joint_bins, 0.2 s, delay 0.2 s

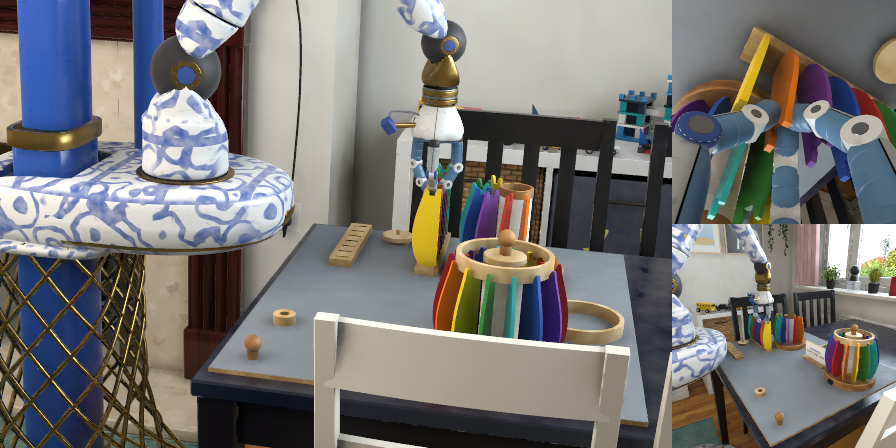R joints -20 28 2 113 -1 39 -69, 451 153 148, 0 1 -100, -1 100 1, 1, tips 0 -11 146, 6 5 145, -5 5 145. Torso joints 523. Base. Camera 632 -1666 640, -18 94 -29, 98 20 4

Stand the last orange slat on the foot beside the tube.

129 110 130 118 128 156 127 67 128 128 128 128 128 128 128 128 128 128 128 128 128
